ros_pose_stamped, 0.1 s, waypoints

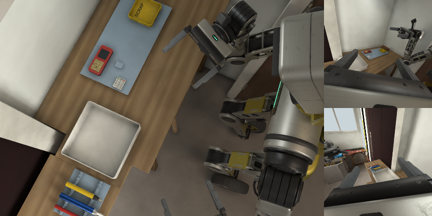R 369 17 364, 50 86 -7, 85 -48 19, 110. L 255 315 315, 65 -75 -7, -76 -66 -2, 110. Base. Camera 316 318 1168, 8 -22 -97, -94 -33 -1
right_pose: {position: {x: 0.3693, y: 0.0167, z: 0.3640}, orientation: {x: -0.596, y: -0.424, z: -0.621, w: 0.281}}
right_gripper: {position: 0.1100}
left_pose: {position: {x: 0.2553, y: 0.3154, z: 0.3145}, orientation: {x: 0.662, y: -0.311, z: 0.624, w: 0.275}}
left_gripper: {position: 0.1100}
base: {forward: 0.0000, left: 0.0000, turn_left: 0.000}

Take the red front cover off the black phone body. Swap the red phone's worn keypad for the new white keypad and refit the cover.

right_pose: {position: {x: 0.3693, y: 0.0160, z: 0.3643}, orientation: {x: -0.597, y: -0.424, z: -0.621, w: 0.281}}
left_pose: {position: {x: 0.2565, y: 0.3153, z: 0.3142}, orientation: {x: 0.662, y: -0.311, z: 0.624, w: 0.276}}
base: {forward: 0.0266, left: 0.0013, turn_left: 0.097}
